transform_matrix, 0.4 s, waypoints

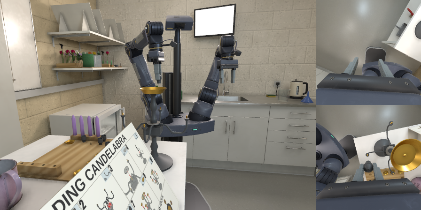R 380 -228 1281, 3 7 -100, 88 -47 -1, 27. L 304 197 1244, 12 0 -99, 0 -100 0, 60. Base. Camera 1269 -424 1330, -96 21 -20, 21 98 -1
right matrix: 0.470 0.882 0.030 0.380 0.879 -0.471 0.068 -0.228 0.074 -0.006 -0.997 1.281; gripper: 0.027
left matrix: 0.993 0.002 0.116 0.304 0.002 -1.000 -0.001 0.197 0.116 0.002 -0.993 1.244; gripper: 0.060
base: 0.000 0.000 0.000

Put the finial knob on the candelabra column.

right matrix: -0.106 0.994 -0.002 0.424 0.993 0.106 0.045 -0.246 0.045 0.003 -0.999 1.298; gripper: 0.000
left matrix: 0.993 0.002 0.116 0.304 0.002 -1.000 -0.002 0.197 0.116 0.002 -0.993 1.244
